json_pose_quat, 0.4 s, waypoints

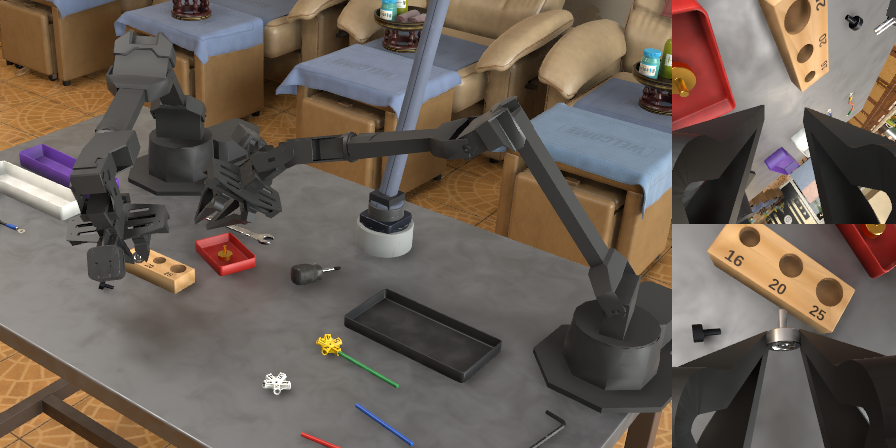R 410 -172 71, -46 -14 -88, -62 76 21, 19. L 276 -162 94, 35 -64 -69, 77 -23 60, 25. Camera 1241 920 869, -68 -56 -47, -65 76 4
{"right": {"position": [0.410, -0.172, 0.071], "rotation": [0.245, 0.348, -0.905, -0.019], "gripper": 0.019}, "left": {"position": [0.276, -0.162, 0.094], "rotation": [0.394, 0.784, 0.480, -0.019], "gripper": 0.025}}

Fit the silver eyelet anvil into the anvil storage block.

{"right": {"position": [0.394, -0.189, 0.079], "rotation": [0.356, 0.180, -0.913, -0.079], "gripper": 0.016}, "left": {"position": [0.308, -0.168, 0.114], "rotation": [0.443, 0.827, 0.302, 0.169], "gripper": 0.030}}
